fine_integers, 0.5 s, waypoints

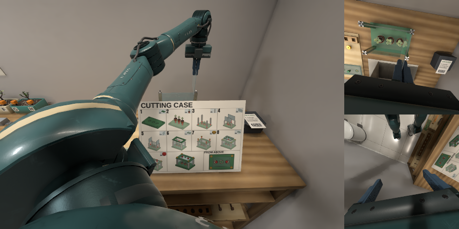R 329 -126 383, 0 0 -100, 0 100 0, 110. L 554 501 302, 0 0 -100, 76 -65 0, 2. Base. Head 53 38. Camera 82 68 537, 47 62 -62, 80 -61 0
32935,-12565,38312,2,31410,-4,11000,55382,50097,30168,-28525,-13163,44,209,0,0,0,9199,6707

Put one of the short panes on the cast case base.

32915,-12553,38319,2,31416,7,11000,58026,48126,27064,-27933,-14355,40,33,13,-13,-5,9191,6704
